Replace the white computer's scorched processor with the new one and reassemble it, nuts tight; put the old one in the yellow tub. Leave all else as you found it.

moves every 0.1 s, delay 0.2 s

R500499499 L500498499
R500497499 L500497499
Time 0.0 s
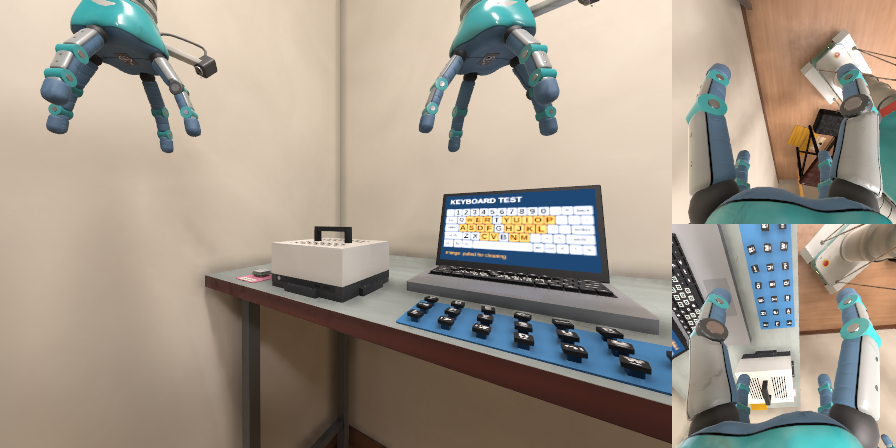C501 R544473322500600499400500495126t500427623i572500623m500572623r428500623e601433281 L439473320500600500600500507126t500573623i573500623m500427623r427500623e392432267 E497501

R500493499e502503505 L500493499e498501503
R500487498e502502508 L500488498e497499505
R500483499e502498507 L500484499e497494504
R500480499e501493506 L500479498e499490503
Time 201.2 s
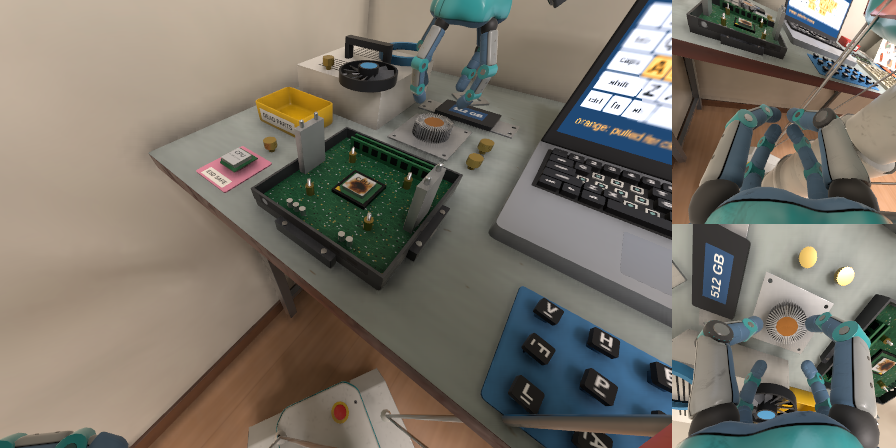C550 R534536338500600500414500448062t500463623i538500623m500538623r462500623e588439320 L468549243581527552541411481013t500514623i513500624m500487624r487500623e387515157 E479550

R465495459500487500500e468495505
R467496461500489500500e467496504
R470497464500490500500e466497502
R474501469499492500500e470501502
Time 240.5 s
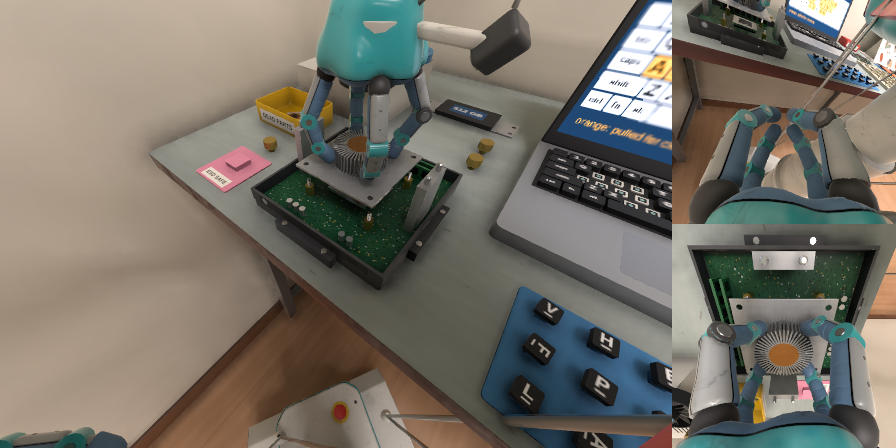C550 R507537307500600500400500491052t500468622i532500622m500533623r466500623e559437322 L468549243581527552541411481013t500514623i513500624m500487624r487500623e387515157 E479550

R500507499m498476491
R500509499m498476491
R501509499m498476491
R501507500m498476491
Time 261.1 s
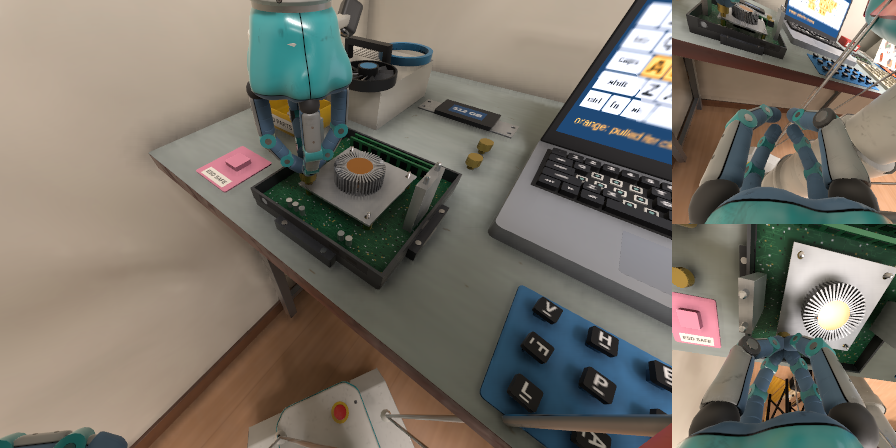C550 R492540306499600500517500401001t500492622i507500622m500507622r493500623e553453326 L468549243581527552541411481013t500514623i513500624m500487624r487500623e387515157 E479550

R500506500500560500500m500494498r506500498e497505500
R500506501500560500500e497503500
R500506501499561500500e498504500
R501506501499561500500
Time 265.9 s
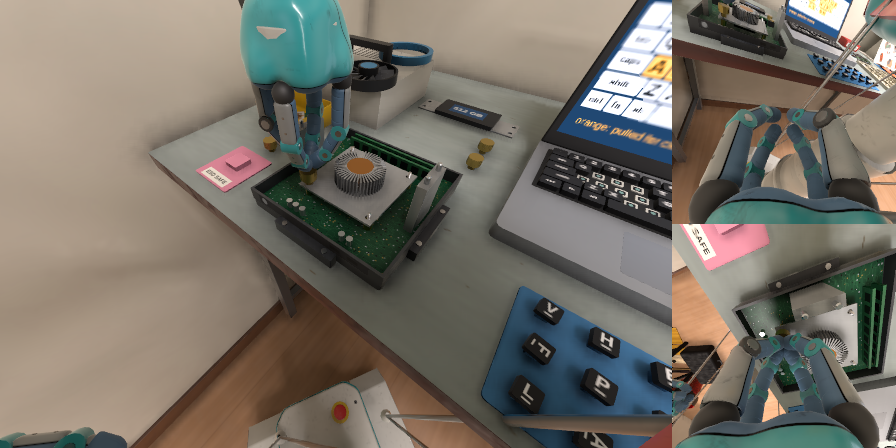C550 R492538306500600500599500486001t500492623i507500624m500507623r493500623e554453326 L468549243581527552541411481013t500514623i513500624m500487624r487500623e387515157 E479550

R500508499500523500500e497504500
R500508499499547500500i495500497e498504500
R500507500499558500500
R500507500499561500500
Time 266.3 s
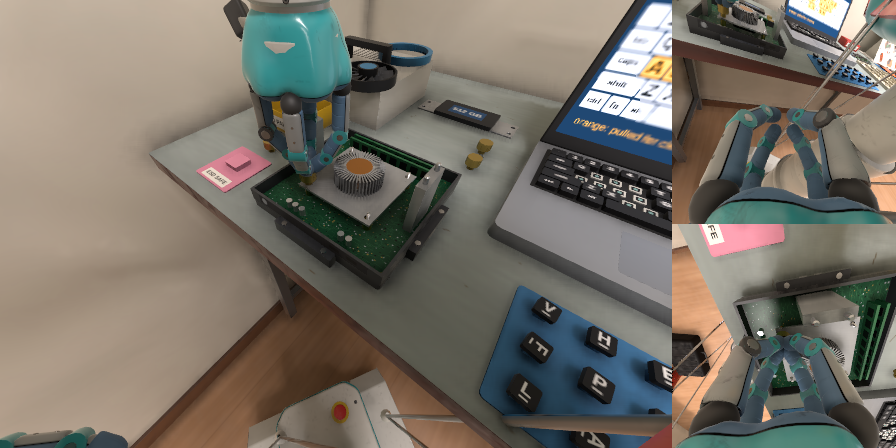C550 R492540306500600500598500482001t500492623i507500623m500507623r493500623e554455326 L468549243581527552541411481013t500514623i513500624m500487624r487500623e387515157 E479550

R500507500500561500500
R500507500500561500500i494500498m500494498r506500498e498505500
R500507500499561500500
R500507500499560500500
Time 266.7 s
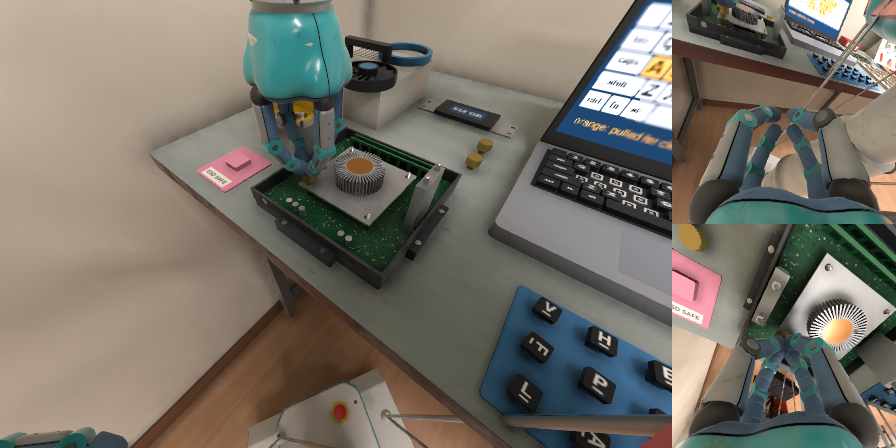C550 R492540306499600500548500412001t500493623i507500623m500507623r493500623e554456326 L468549243581527552541411481013t500514623i513500624m500487624r487500623e387515157 E479550

R500507501499560500500
R500507501499561500500e498508500
R501507501500561499500e497507500
R501507501500561499500m500494497e498506500
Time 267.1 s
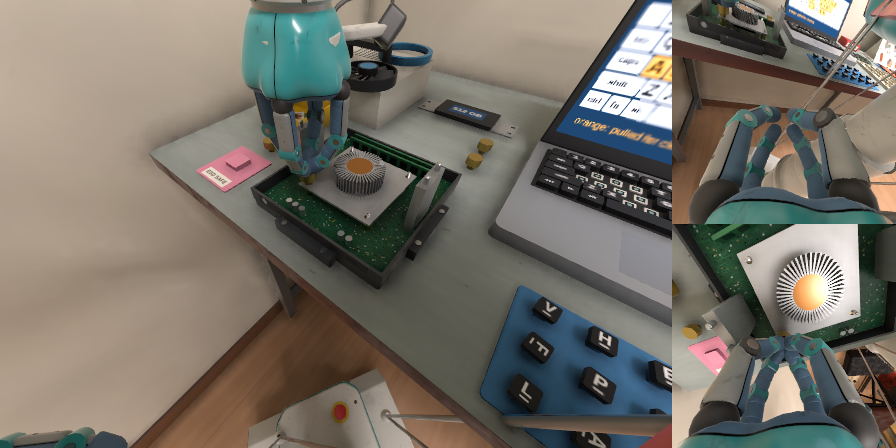C550 R492540306499600500462499408001t500492623i507500623m500507623r493500623e555457326 L468549243581527552541411481013t500514623i513500624m500487624r487500623e387515157 E479550

R501507501499561500500e500508501
R501507501499561500500e500508501
R501507500500561500500e499508500
R501507500500561499500e498508500
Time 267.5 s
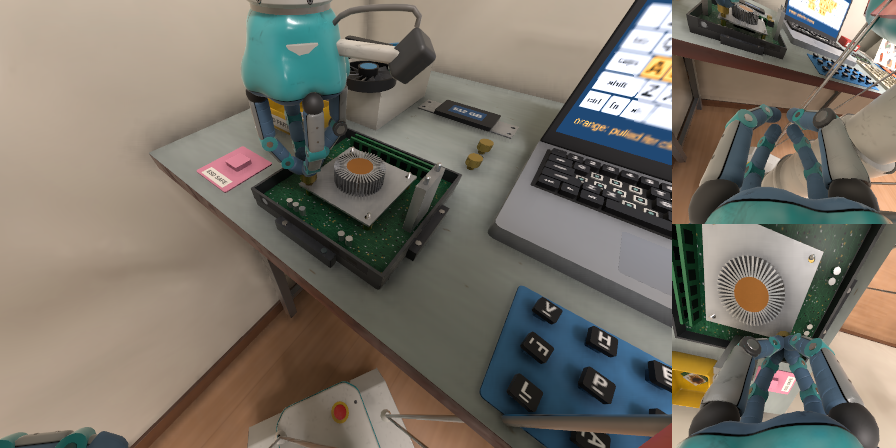C550 R492540306499600501404499472001t500492623i507500623m500507623r493500623e555458326 L468549243581527552541411481013t500514623i513500624m500487624r487500623e387515157 E479550

R501507500499561500500e499509500
R501507500499560500500e502509501
R501507500499560500500e502509501
R501507499499561500500e500510500
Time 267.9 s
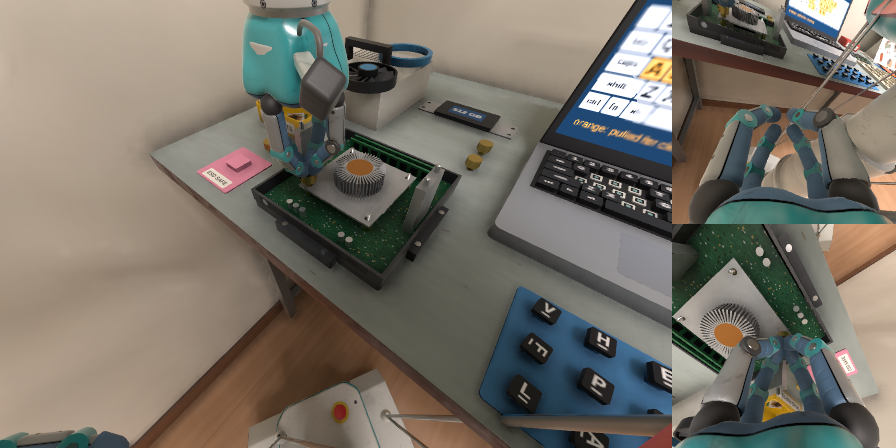C550 R492540306500600501419499558001t500492623i507500623m500507623r493500623e555459326 L468549243581527552541411481013t500514623i513500624m500487624r487500623e387515157 E479550

R501507499499561500500e499508500
R501507499499561500500
R500507499499561500500
R500507499499556500500
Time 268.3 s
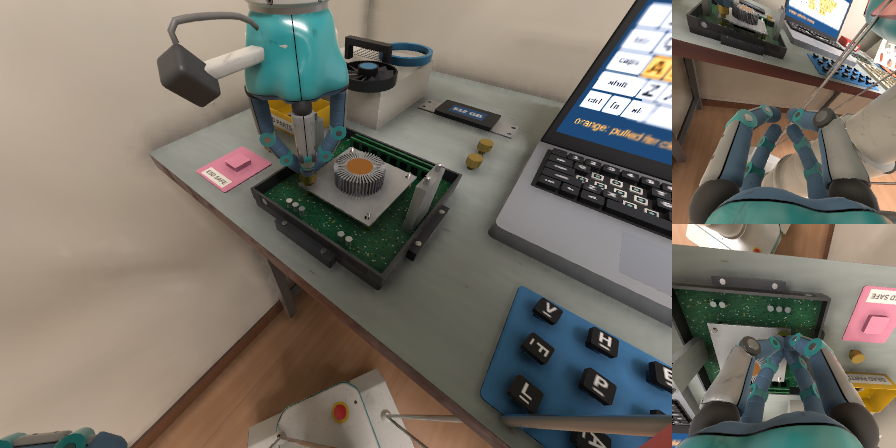C550 R492540306500600501494499600001t500492623i507500623m500507623r493500623e555460326 L468549243581527552541411481013t500514623i513500624m500487624r487500623e387515157 E479550

R500507499499536500500
hold
hold
R500507499500501500500
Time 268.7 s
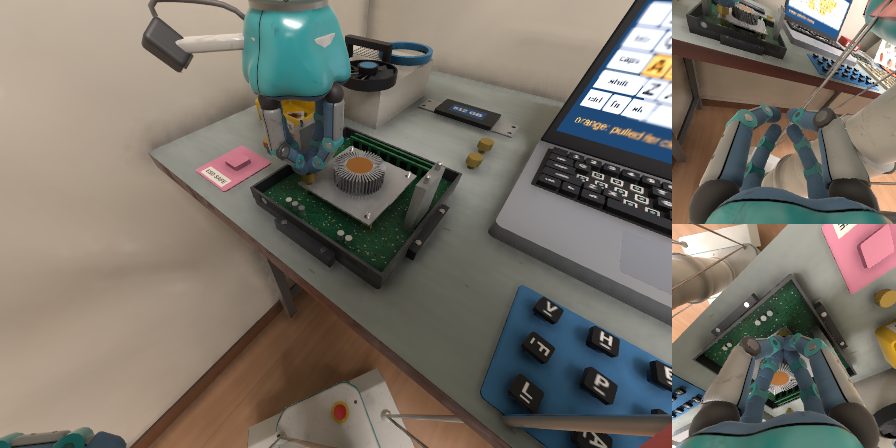C550 R492540306501600500555500583001t500492623i507500623m500507623r493500623e556462327 L468548243581527552541411481013t500514623i513500624m500487624r487500623e387515157 E479550

hold
hold
R500499499
R500493499499497500500
R500493499500476500500r506500497e500491500
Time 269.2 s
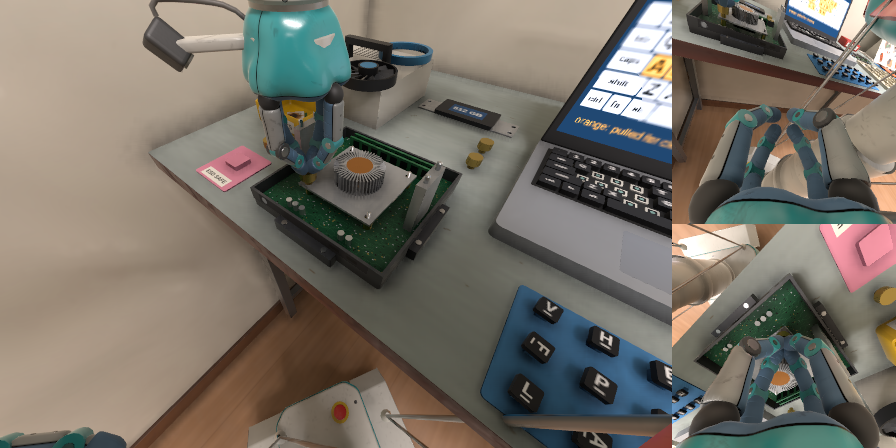C550 R492540306501600500556499583001t500492623i507500623m500507623r493500623e556462327 L468548243581527552541411481013t500514623i513500624m500487624r487500623e387515157 E479550

R500495499501454500500
R500498499500443500500
R501499500500441500500
R501499500500441500500
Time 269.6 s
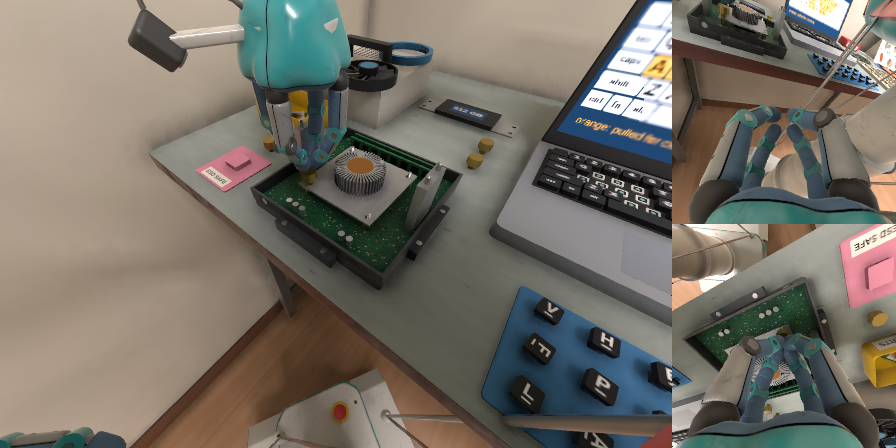C550 R492538306501600500523499597001t500492623i507500624m500507623r493500624e556460326 L468549243581527552541411481013t500514623i513500624m500487624r487500623e387515157 E479550

R500499500501441500500e498495500
R500499500501441500500
R500499499500441500500
R501499499500440500500
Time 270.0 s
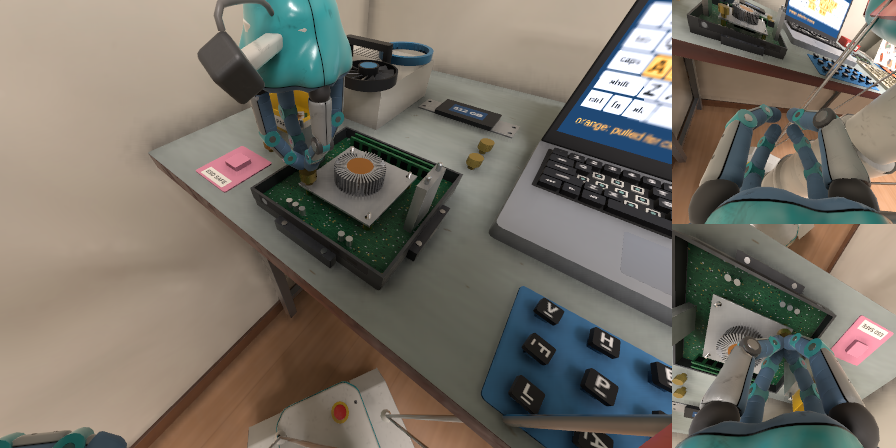C550 R492538306500600501439500579001t500492623i507500624m500507623r493500624e556459326 L468549243581527552541411481013t500514623i513500624m500487624r487500623e387515157 E479550

R501499500500440500500e498496499
R500499500500441500500
R500499500501441500500
R500499500501441500500
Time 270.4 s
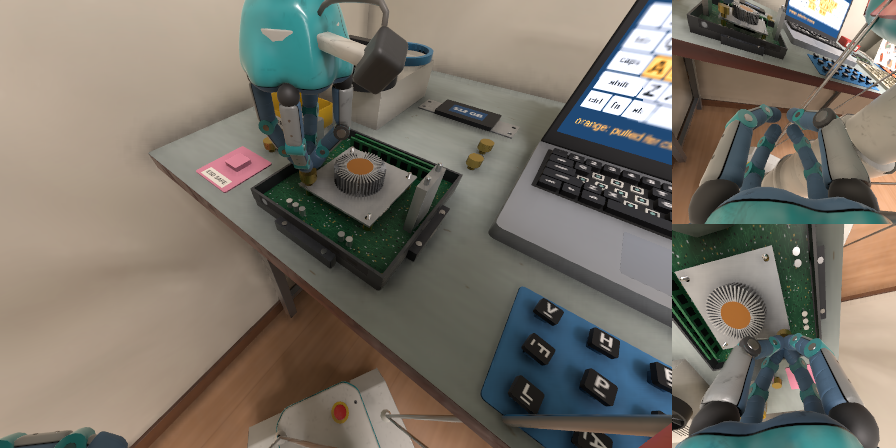C550 R492538306500600500400500502001t500492623i507500624m500507623r493500624e556458326 L468549243581527552541411481013t500514623i513500624m500487624r487500623e387515157 E479550

R501499500500441500500
R500499499500441500500e500497500
R500499499501440500500r505500497
R500498500501440500500
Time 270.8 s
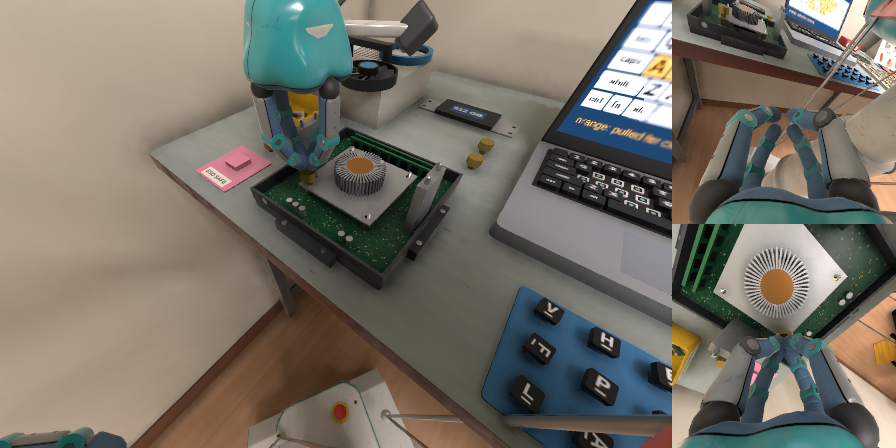C550 R492538306499600500436500423001t500492623i507500624m500507623r493500624e556458326 L468549243581527552541411481013t500514623i513500624m500487624r487500623e387515157 E479550

R501499500500441500500m500495497e500498500
R501499500500441500500
R500499499500441500500
R500499499500441500500
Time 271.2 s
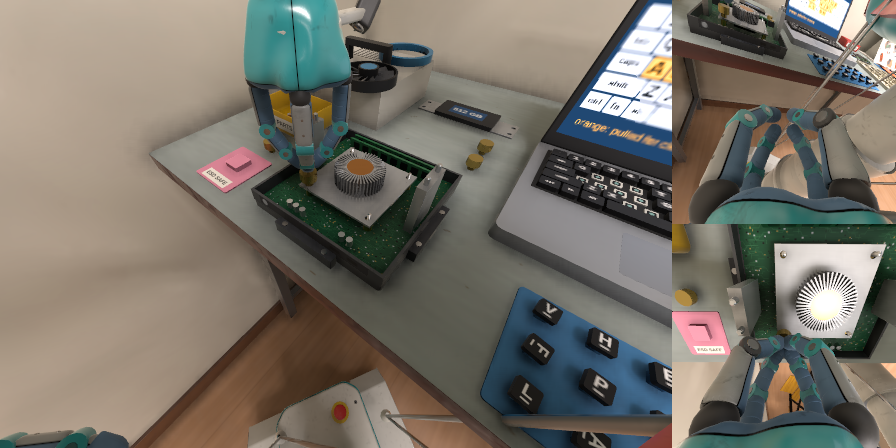C550 R492538306499600499520500402001t500492623i507500624m500507623r493500623e556457326 L468549243581527552541411481013t500514623i513500624m500487624r487500623e387515157 E479550

R500499500501440500500e497496499
R501499500501440500500
R500500499500445500500
R500508499500466500500
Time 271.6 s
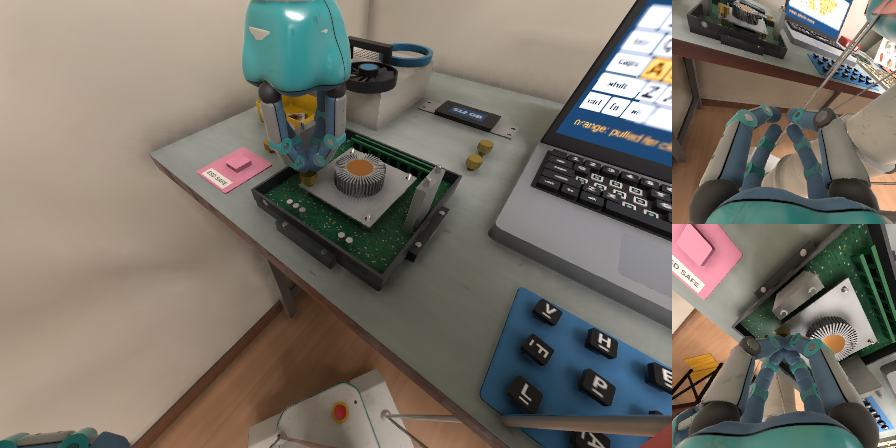C550 R492538306500600499589500454001t500492623i507500624m500507623r493500623e555456326 L468549243581527552541411481013t500514623i513500624m500487624r487500623e387515157 E479550

R500517499500492500500i495500497
R500513499500523500500i495500497
R500513499499547500500
R500513500498557500500e501509501
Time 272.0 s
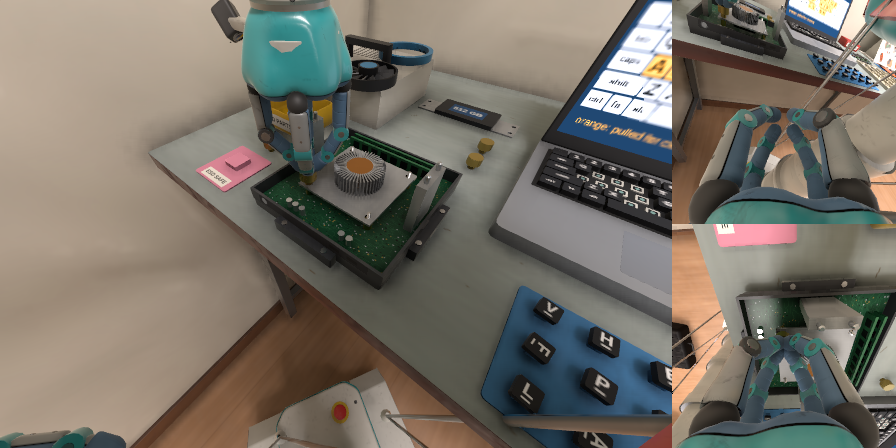C550 R492540306500600500600500503001t500493623i507500623m500507623r493500623e555457326 L468548243581527552541411481013t500514623i513500624m500487624r487500623e387515157 E479550

R500513500499560500500m500494498
R500513500499561500500i494500498r505500498
R500513500499561500500
R500513500499561500500
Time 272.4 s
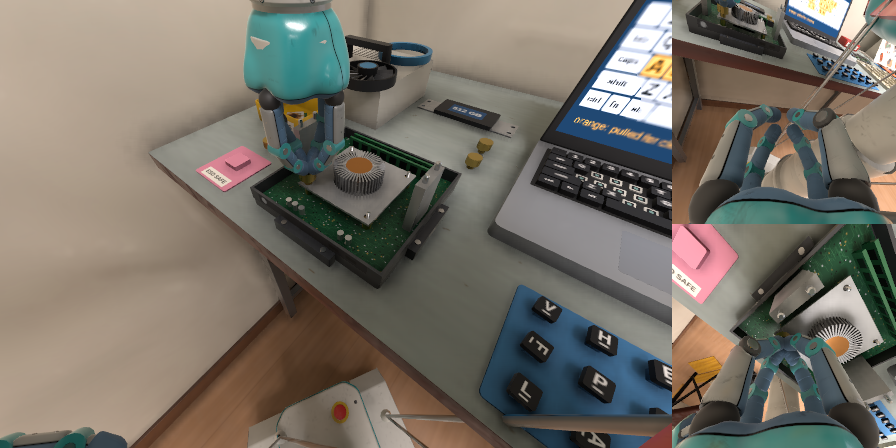C550 R492540306499600500574500432001t500493623i507500623m500507623r493500623e555458327 L468549243581527552541411481013t500514623i513500624m500487624r487500623e387515157 E479550

R500513501499561499500e498511500
R500513501499561500500e499511500
R500512501499561500500e499511500
R500512501499561500500
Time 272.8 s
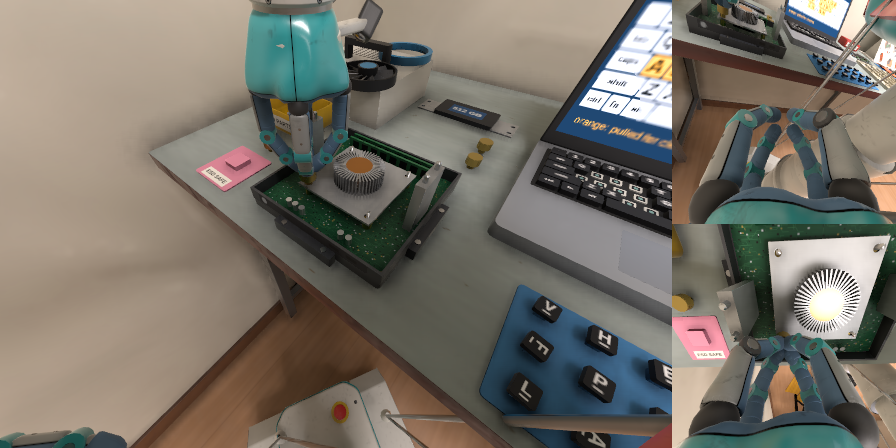C550 R492540306499600500493500400001t500493623i507500623m500507623r493500623e556460327 L468549243581527552541411481013t500514623i513500624m500487624r487500623e387515157 E479550

R500512501499561500500
R501512501499561500500
R501512501499561500500
R501512501499561500500e500511500
